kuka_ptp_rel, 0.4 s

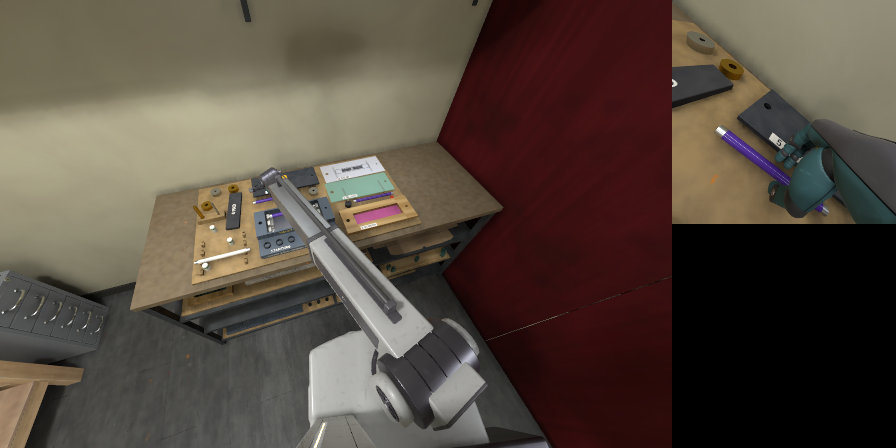R joints -28 81 289 -13 -46 22, 825 395 863, 0 0 -100, 98 22 0, 25, tips 15 28 122, 24 68 123, 6 67 123, -9 31 78, -18 32 70. Torso joints 686. Base. Camera 28 165 1658, 60 -6 -80, -9 -100 0

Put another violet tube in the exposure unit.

PTP_REL {A1 -0.04, A2 -1.07, A3 -1.2, A4 -0.27, A5 1.04, A6 0.39}
GRIP(24.7)
